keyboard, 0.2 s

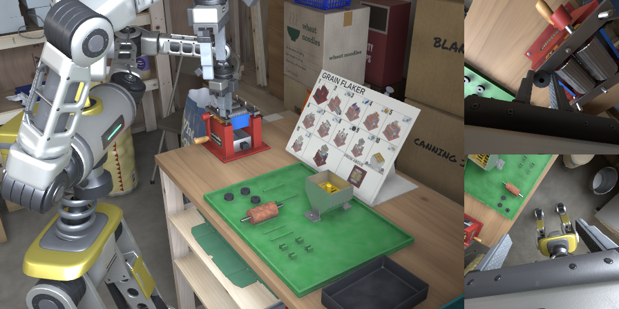R -50 311 968, 0 100 0, -18 0 -98, 110. L -52 647 1501, 0 100 0, 51 0 86, 26. Base. Camera 817, -2 48 88, 100 5 0

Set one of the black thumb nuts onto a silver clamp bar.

L> f5 e7 x26
